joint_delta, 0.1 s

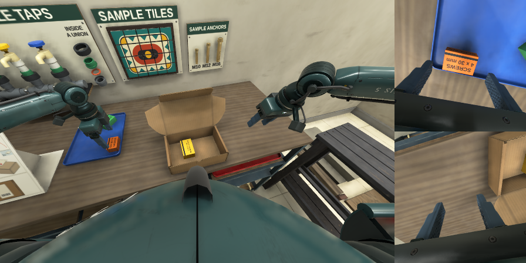R joints 117 61 -123 119 -88 57 -139, 445 -225 963, 26 22 -94, -27 95 14, 55. L joints 75 68 -85 97 83 -81 -46, 449 381 874, 0 1 -100, 97 26 0, 90. Torso joints 390. Base. Head 0 50. Camera 106 0 1314, 64 0 -76, 0 -100 0

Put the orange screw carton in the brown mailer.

R499500500500499499501500 L487491471488489540506500
